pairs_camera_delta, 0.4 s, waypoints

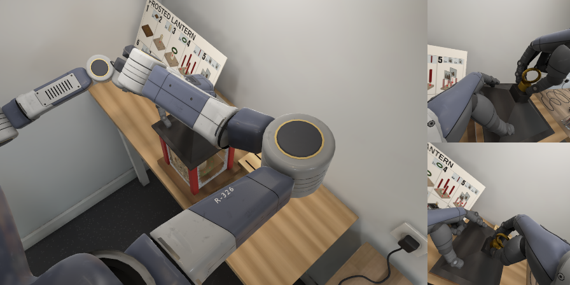R -46 -83 773, 0 53 85, 77 -54 33, 16, tips 15 31 124, 24 61 125, 6 63 125, -11 43 56, -22 42 51. L -77 -81 840, 56 82 12, -77 57 -29, 96, tips 15 8 123, 24 -103 125, 6 -104 125, -10 -40 66, -22 -39 59. Base. Camera 900, 1 -55 -83

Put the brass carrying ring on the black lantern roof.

R: position x=+0 y=+0 z=+0 grip=+8 thumb thumb_x=+0 thumb_y=-5 thumb_z=+0 index index_x=+0 index_y=+5 index_z=+0 middle middle_x=+0 middle_y=+5 middle_z=+0 ring ring_x=+0 ring_y=+0 ring_z=+0 little little_x=+1 little_y=-1 little_z=+1 | L: position x=+0 y=+1 z=+2 rotation rx=+0.1 ry=-0.1 rz=+0.0 grip=-14 thumb thumb_x=-2 thumb_y=-3 thumb_z=+1 index index_x=+0 index_y=-1 index_z=+0 middle middle_x=-1 middle_y=+4 middle_z=+1 ring ring_x=+0 ring_y=+0 ring_z=-1 little little_x=+0 little_y=+0 little_z=+0 | base forward=+0 left=+0 turn_left=+0.0
